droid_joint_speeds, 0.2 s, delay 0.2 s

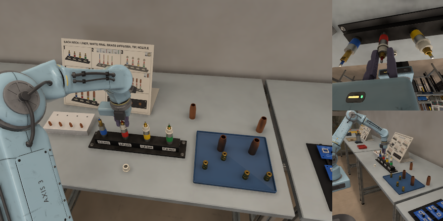R joints -31 40 -45 97 14 68 138, 585 21 123, 0 0 -100, -2 -100 0, 20. Torso joints 506. Base. Camera 48 -173 717, 71 6 -70, 6 -100 -3

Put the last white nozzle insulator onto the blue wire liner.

[0.00, 0.00, 0.00, 0.00, 0.00, 0.00, 0.00, 0.58, 0.000, 0.000, 0.000, 0.00]
